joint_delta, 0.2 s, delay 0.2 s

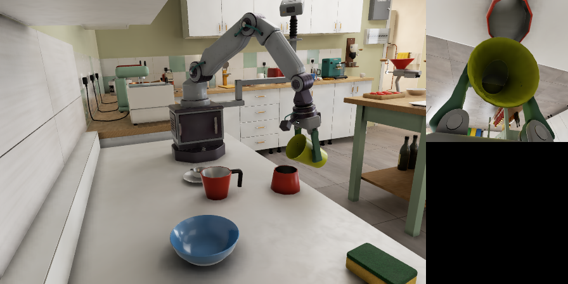R joints -25 57 83 13 37 104, 441 236 105, -1 15 -99, -100 0 1, 77. Camera 1132 -277 391, -92 28 -28, 30 95 -5

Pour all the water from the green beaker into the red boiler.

R539500542666460316490
